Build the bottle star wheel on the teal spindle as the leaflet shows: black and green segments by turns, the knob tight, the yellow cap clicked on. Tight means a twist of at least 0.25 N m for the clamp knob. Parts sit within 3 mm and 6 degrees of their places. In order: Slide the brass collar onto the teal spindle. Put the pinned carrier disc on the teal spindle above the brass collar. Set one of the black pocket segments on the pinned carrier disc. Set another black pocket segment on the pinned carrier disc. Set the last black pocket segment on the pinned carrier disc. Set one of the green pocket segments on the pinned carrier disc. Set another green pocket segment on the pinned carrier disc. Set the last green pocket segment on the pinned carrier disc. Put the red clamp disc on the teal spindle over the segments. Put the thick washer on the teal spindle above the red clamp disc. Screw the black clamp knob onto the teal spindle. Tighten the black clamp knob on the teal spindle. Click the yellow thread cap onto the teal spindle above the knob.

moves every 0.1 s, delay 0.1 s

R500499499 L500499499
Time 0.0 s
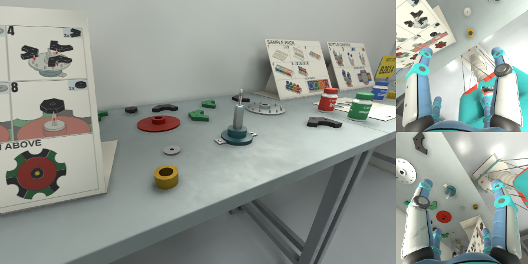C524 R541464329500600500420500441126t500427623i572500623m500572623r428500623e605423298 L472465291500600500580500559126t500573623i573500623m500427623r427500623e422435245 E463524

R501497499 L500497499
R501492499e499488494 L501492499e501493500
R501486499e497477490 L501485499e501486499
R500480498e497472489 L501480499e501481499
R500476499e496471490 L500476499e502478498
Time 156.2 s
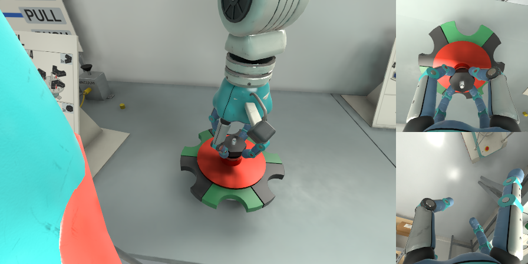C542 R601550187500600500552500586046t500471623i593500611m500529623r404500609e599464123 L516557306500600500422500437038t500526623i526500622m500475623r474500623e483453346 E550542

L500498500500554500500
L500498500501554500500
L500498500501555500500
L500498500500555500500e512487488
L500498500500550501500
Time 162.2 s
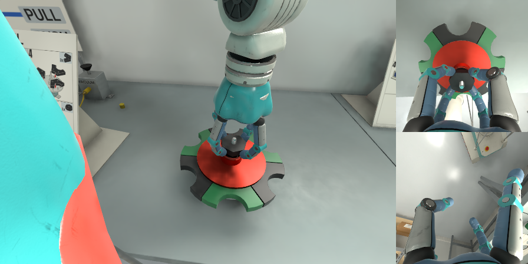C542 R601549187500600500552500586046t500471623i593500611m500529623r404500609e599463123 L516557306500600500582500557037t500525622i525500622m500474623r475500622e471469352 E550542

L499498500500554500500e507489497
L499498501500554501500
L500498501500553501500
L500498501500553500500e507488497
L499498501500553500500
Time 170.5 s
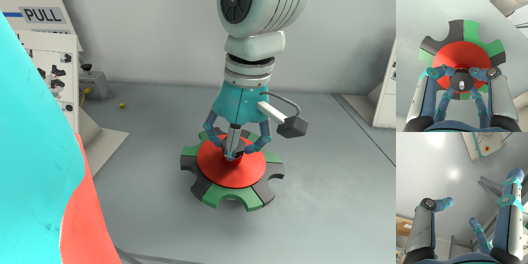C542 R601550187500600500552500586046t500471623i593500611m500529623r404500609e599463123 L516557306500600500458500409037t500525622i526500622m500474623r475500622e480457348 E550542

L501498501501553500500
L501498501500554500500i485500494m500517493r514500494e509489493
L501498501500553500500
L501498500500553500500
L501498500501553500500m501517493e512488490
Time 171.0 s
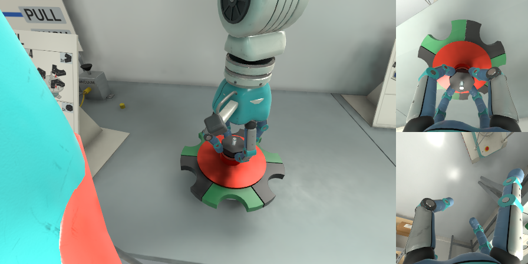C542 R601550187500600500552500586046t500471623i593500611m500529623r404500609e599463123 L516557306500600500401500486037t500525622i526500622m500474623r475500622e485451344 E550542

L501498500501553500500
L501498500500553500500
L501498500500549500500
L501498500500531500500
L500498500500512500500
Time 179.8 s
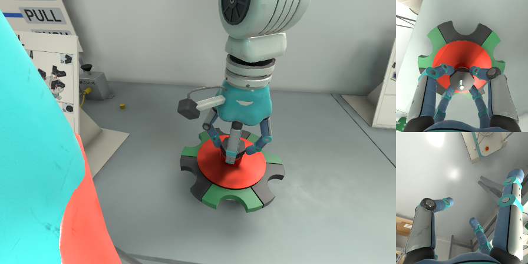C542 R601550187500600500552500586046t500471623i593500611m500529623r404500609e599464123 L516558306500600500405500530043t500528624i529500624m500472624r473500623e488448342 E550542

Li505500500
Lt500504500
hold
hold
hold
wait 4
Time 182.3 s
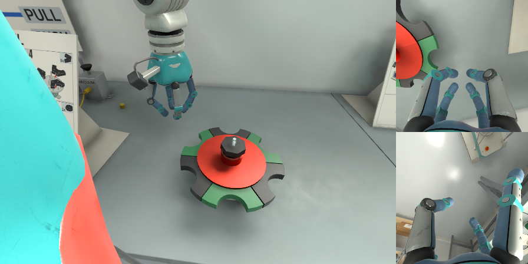C542 R601550187500600500552500586046t500471623i593500611m500529623r404500609e599463123 L485556333500600500407500464027t500521623i519500623m500480623r480500623e437452353 E550542

L470509525500482500500
L471509525500482500500
L471509525500482500500
L471508525501482500500
L471508525501482500500
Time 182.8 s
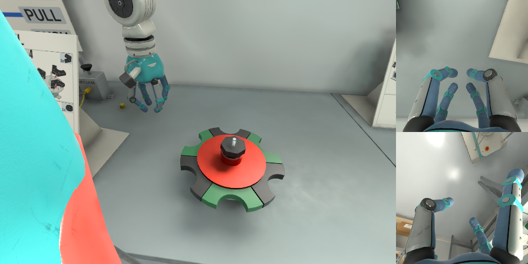C542 R601550187500600500552500586046t500471623i593500611m500529623r404500609e599463123 L469562347500600500424500435028t500521623i520500623m500479623r480500623e421454350 E550542

L471509525500482500500
L471509525500482500500
L471509525500482500500
L471508525500482500500
L471508525500482500500
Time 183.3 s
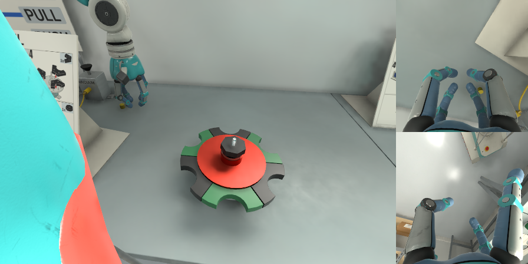C542 R601550187500600500552500586046t500471623i593500611m500529623r404500609e599463123 L454568361500600500451500413028t500521623i520500623m500479623r480500623e414455347 E550542

L471509525501482500500
L472508524501483500500
L475507521500485500500
L481505516500488500500
L487503511500492500500
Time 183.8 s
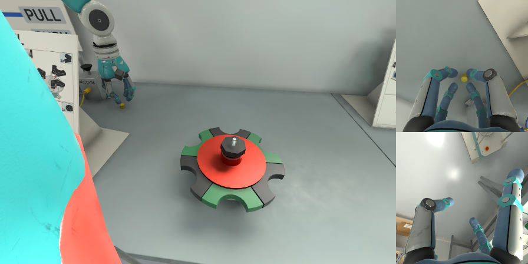C542 R601550187500600500552500586046t500471623i593500611m500529623r404500609e599463123 L439573375500600500482500402028t500521623i520500623m500479623r480500623e412458346 E550542

L494501506500496500500
hold
hold
hold
L500506499
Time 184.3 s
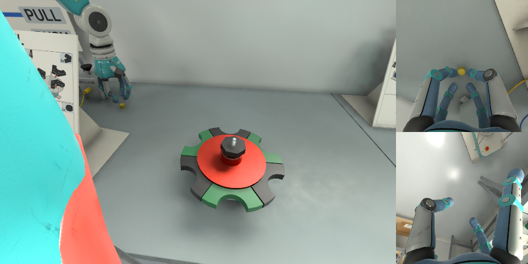C542 R601550187500600500552500586046t500471623i593500611m500529623r404500609e599463123 L435574378500600500489500401028t500521623i520500623m500479623r480500623e412459347 E550542

L501514499
L501516500
L500513500
L500507499
hold
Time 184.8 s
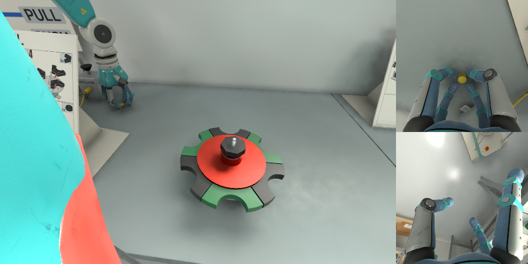C542 R601550187500600500552500586046t500471623i593500611m500529623r404500609e599463123 L436581378500600500489500401028t500521623i520500623m500479623r480500623e415464348 E550542

L499499500
Lt500495500i497500500m500504500r504500500
Lt500488500i489500500m500511500r511500500
Lt500493497i491500496m500510496r510500496
Lt500497500i498500500m500503500r502500500
Lt500498499i498500499m500503499r502500499
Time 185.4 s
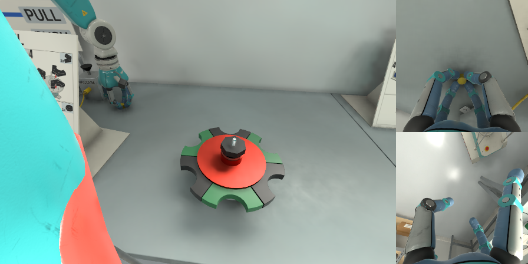C542 R601550187500600500552500586046t500471623i593500611m500529623r404500609e599463123 L436581378500600500489500401013t500513623i513500623m500486623r486500623e416464349 E550542

Lt500488494i485500493m500516492r516500492
Lt500479487i472500481m500529480r529500480
Lt500475482i467500473m500534471r534500472
Li468500474m500533472r533500473
Lt500477483i469500475m500532474r532500474
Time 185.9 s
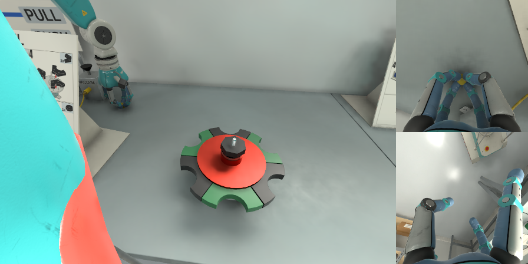C542 R601550187500600500552500586046t500471623i593500611m500529623r404500609e599463123 L436581378500600500489500401009t500511622i511500621m500488622r488500622e416464349 E550542

Lt500477484i470500476r531500475
Lm500532475
hold
L500497500
L500489500
L502481498
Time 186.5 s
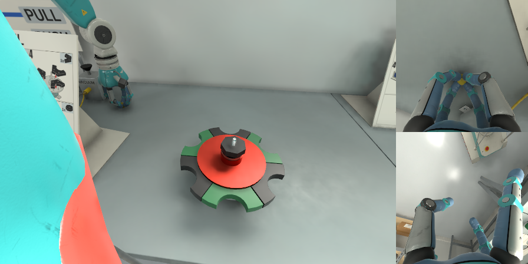C542 R601550187500600500552500586046t500471623i593500611m500529623r404500609e599463123 L436581378500600500489500401009t500511622i511500621m500488622r488500622e415464349 E550542

L510476490
L520476481500499500500
L529480473
L535485469500499500500
L537487467500499500500
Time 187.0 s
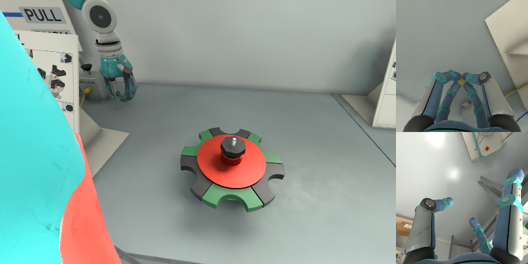C542 R601550187500600500552500586046t500471623i593500611m500529623r404500609e599463123 L446569368500600500490500400009t500511622i511500621m500488622r488500622e412456346 E550542

L537487467500499500500e512496505
L537487467500498500500e513497506
L537487467e515500507
L536488467499499500500e519502508
L537487467499499500500e522503509
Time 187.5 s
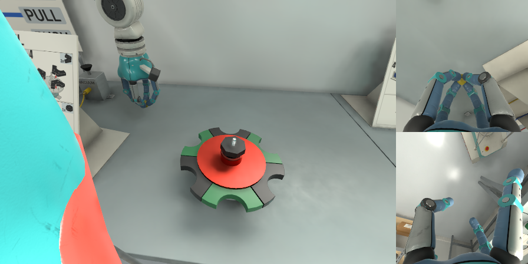C542 R601550187500600500552500586046t500471623i593500611m500529623r404500609e599463123 L466563350500600501492501400009t500511622i511500621m500488622r488500622e417455348 E550542

L537487467500498500500e526502510
L537487467
L537487467
L536487467499499500500
L537487467
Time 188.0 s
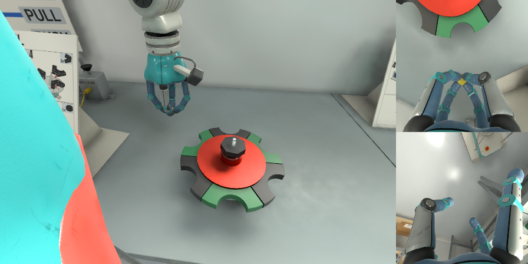C542 R601550187500600500552500586046t500471623i593500611m500529623r404500609e599463123 L486556332500600500494500400009t500511622i511500621m500488622r488500622e433456353 E550542

L537487467500499499500t500478485m500531476r531500476e545503503
L537487466500498499500e548502500
L536487467e548501497
L534488469500499500500
L531489472
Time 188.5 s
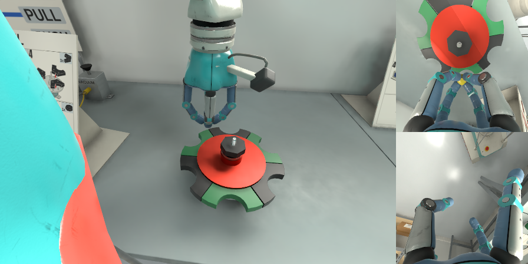C542 R601550187500600500552500586046t500471623i593500611m500529623r404500609e599463123 L506550314500600500497500400009t500511622i511500621m500488622r488500622e457458354 E550542

L523491478
L515493485
L507496493
L502498498
hold
